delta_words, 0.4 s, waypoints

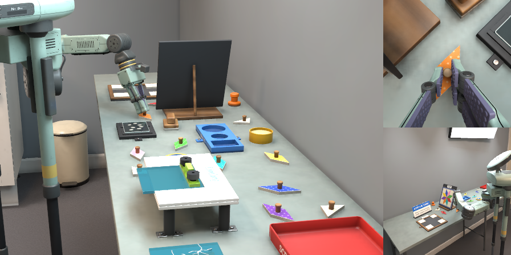R -170 552 1989, 35 91 -23, -56 0 -83, 12. Base. Camera 589, 0 30 95, 100 -1 0

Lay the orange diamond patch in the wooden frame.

R left 17 up 54 away 4 ccw 2 close 12 B500500500
